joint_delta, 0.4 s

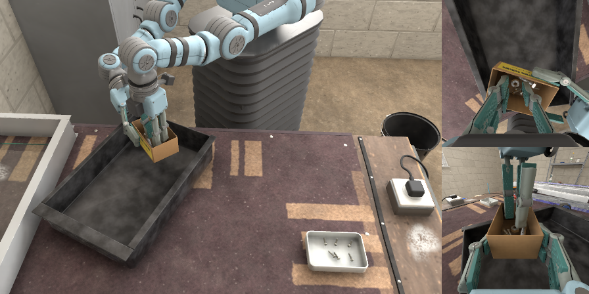R joints 60 -17 24 64 -67 92, 553 154 934, 13 94 -31, 99 -13 1, 71. L joints 79 -2 29 -1 -110 12, 563 193 959, -2 0 -100, 18 -98 -1, 26. Torso joints 301. Camera 890 797 1625, -46 -51 -73, -74 67 0

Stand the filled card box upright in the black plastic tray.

R499500503500499501495 L516500493501492500500
